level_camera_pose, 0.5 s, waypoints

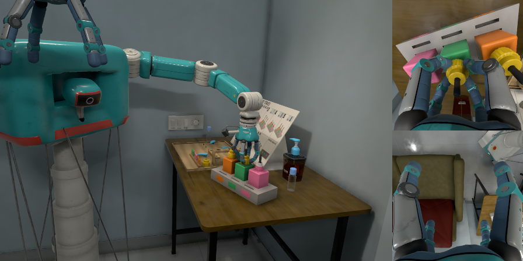R -194 6 410, 0 100 0, 54 0 84, 126, tips 0 -73 123, 72 0 123, 0 72 123, -72 0 123. L 193 357 960, 0 100 -1, -89 1 45, 26, tips 0 20 123, 20 0 122, 0 -20 123, -20 0 122. Base. Camera 1222, 1 26 97, 100 -3 0
R451501353500600500554500584126t500500500i500500500m500500500r500500500 L548589490500600499411501545026t500500500i500500500m500500500r500500500 B500500500

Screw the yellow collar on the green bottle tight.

R452502352500600500554500584126 L548587490500600499412500547032t500504501i503500501m500497501r497500501
